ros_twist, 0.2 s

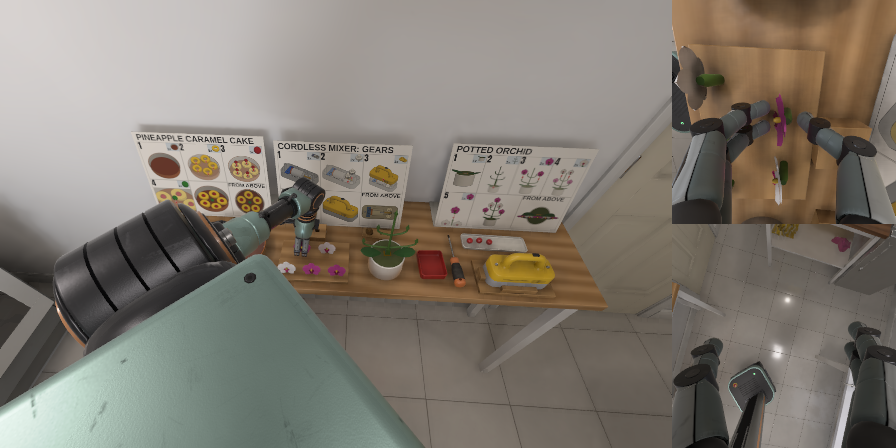R 380 -495 640, 35 -30 -89, -45 -89 12, 126, tips 0 -75 146, 12 74 147, -12 74 147. L 383 567 48, -10 11 -99, 69 72 1, 28, tips 0 23 146, 12 -22 146, -12 -22 146. Base. Head 50 50. Camera 102 59 833, 41 50 -77, 77 -64 0

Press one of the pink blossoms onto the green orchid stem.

right_twist: {linear: {x: 0.000, y: 0.000, z: 0.000}, angular: {x: 0.00, y: 0.00, z: 0.00}}
right_gripper: {position: 0.126}
right_thumb: {thumb_x: 0.000, thumb_y: 0.000, thumb_z: 0.000}
right_index: {index_x: 0.000, index_y: 0.000, index_z: 0.000}
right_middle: {middle_x: 0.000, middle_y: 0.000, middle_z: 0.000}
left_twist: {linear: {x: -0.001, y: -0.001, z: -0.010}, angular: {x: 0.00, y: 0.00, z: 0.00}}
left_gripper: {position: 0.019}
left_thumb: {thumb_x: 0.000, thumb_y: -0.015, thumb_z: 0.000}
left_index: {index_x: 0.000, index_y: 0.014, index_z: 0.000}
left_middle: {middle_x: 0.000, middle_y: 0.014, middle_z: 0.000}
cmd_vel: {linear: {x: 0.000, y: 0.000}, angular: {z: 0.00}}
head: {pan: 0.00, tilt: 0.00}
